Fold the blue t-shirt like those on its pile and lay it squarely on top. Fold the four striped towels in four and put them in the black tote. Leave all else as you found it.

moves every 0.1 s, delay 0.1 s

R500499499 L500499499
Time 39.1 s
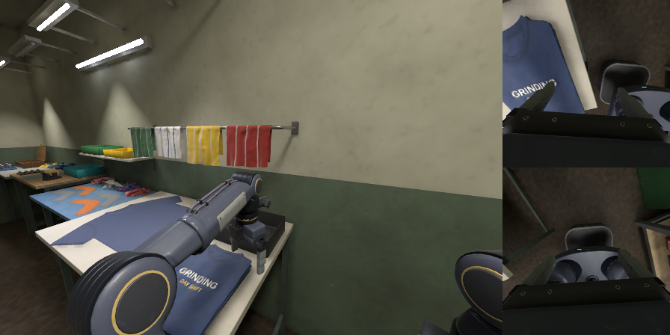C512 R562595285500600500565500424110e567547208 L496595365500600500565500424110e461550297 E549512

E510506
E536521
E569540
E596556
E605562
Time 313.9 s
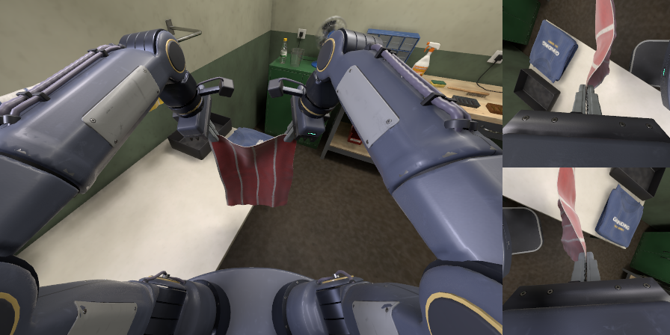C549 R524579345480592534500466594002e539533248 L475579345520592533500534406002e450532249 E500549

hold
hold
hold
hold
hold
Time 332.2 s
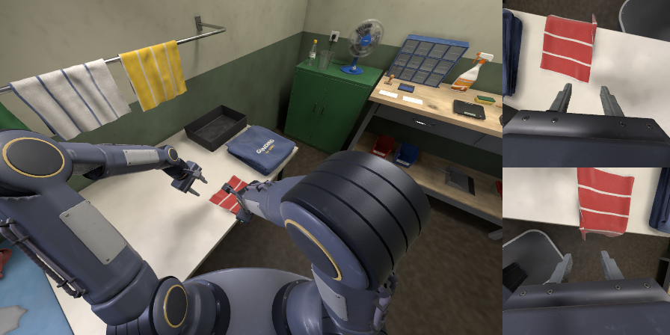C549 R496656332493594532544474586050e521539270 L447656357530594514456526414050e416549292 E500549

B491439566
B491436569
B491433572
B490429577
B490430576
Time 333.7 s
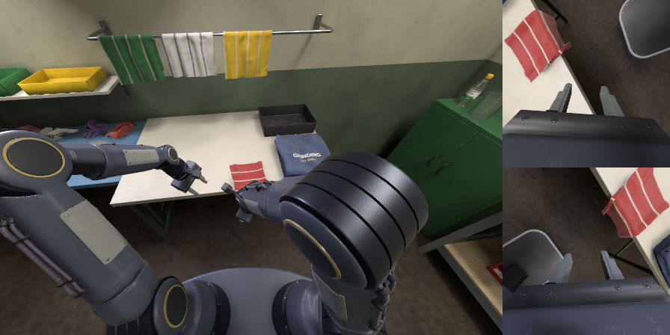C549 R496656332493594532544474586050e521539270 L447656357530594514456526414050e415549292 E500549

B494467536
B495473529
B496479523
B497487514
B499494507
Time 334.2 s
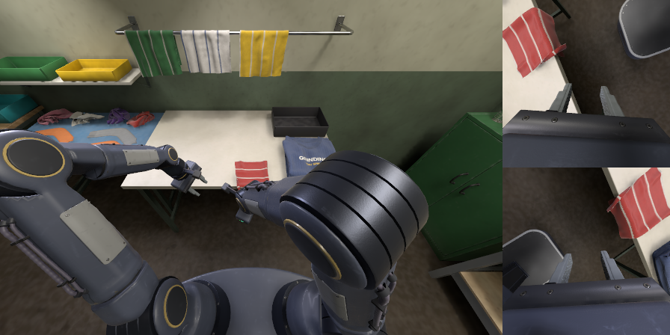C549 R496656332493594532544474586050e520539270 L447656357530594514456526414050e415549292 E500549

hold
hold
hold
hold
hold
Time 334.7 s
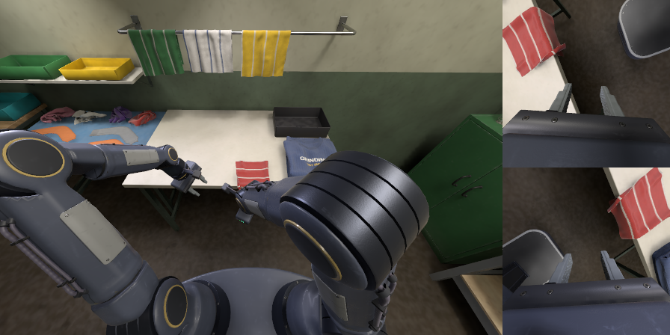C549 R496656332493594532544474586050e521539269 L447656357530594514456526414050e415549292 E500549

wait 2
R501503499e500503501 L501502499e500504501
R501509499e500510500 L501509499e500510501
R501517499e500517500 L501517499e500518501
R501523499e498522502 L501523499e500522502
R501525499e497523504 L501525499e499523503
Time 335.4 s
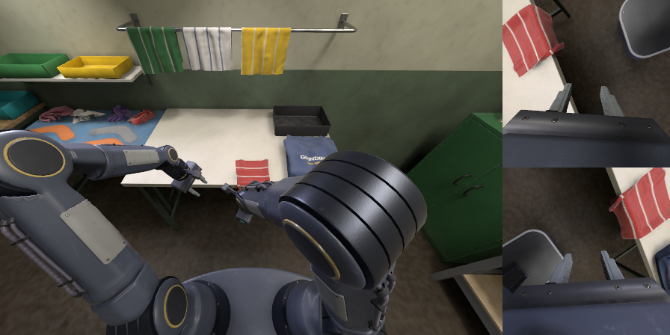C549 R496657332493594532544474586050e520540270 L447657357530594514456526414050e415550292 E500549

R500523499e499522502 L501523499e500522502
R500520499e500521501 L501520499e500521500
R501519499e500520500 L501518499e500520500
R501519499e500520500 L500519499e500521500
R501520499e501521500 L501520499e500521500
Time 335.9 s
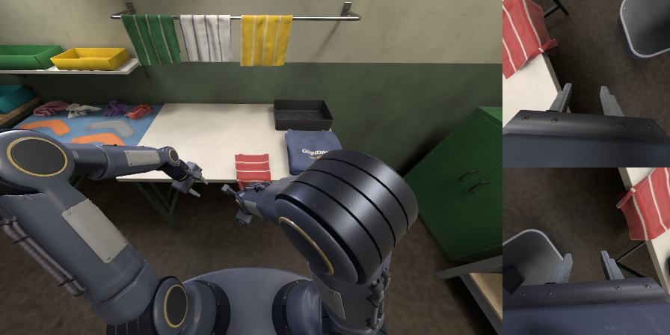C549 R496658332493594532544474586050e519541271 L447658357530594514456526414050e415551293 E500549

R501517499e502520499 L501517499e500520499
R501513499e504518497 L501513499e501518497
R501505499
hold
hold
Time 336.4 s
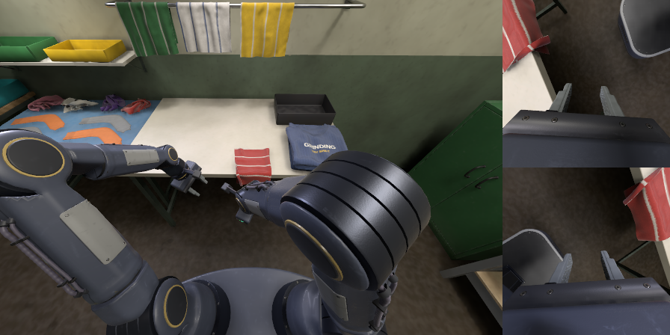C549 R496656332493594532544474586050e521538269 L447656357530594514456526414050e415549292 E500549

R501501499
hold
R502500500 L502500499
R510500505503497500500 L508500497503498499500
R519501511507494500503 L515501495506495497503
